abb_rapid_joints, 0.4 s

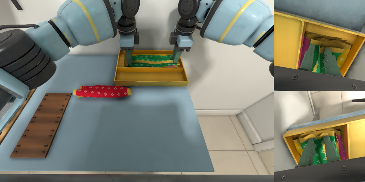R joints 128 22 -87 62 89 -93 -50, 671 -174 35, 1 1 -100, -100 0 -1, 22. L joints 126 4 -79 52 82 -97 -42, 658 35 43, 0 -1 -100, 100 0 0, 22. Torso joints 225. Base. Head 0 54. Camera 242 0 373, 58 0 -81, 0 -100 0
T_ROB_R: MoveAbsJ [128.3,22.1,-86.8,62.1,88.8,-92.7,-49.8], vmax, fine, tool0;
T_ROB_R: g_MoveTo 21.9;
T_ROB_L: MoveAbsJ [125.9,3.5,-79.0,51.8,82.3,-96.8,-42.2], vmax, fine, tool0;
T_ROB_L: g_MoveTo 22.0;
Set_torso [225.4];
Set_base [0.0,0.0,0.0];
Set_head [0.1,54.3];

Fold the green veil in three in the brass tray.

T_ROB_R: MoveAbsJ [128.2,22.4,-86.6,62.9,89.1,-93.2,-49.4], vmax, fine, tool0;
T_ROB_R: g_MoveTo 0.0;
T_ROB_L: MoveAbsJ [125.8,3.7,-79.0,52.2,82.3,-96.9,-41.9], vmax, fine, tool0;
T_ROB_L: g_MoveTo 0.0;
Set_base [0.0,0.2,0.0];
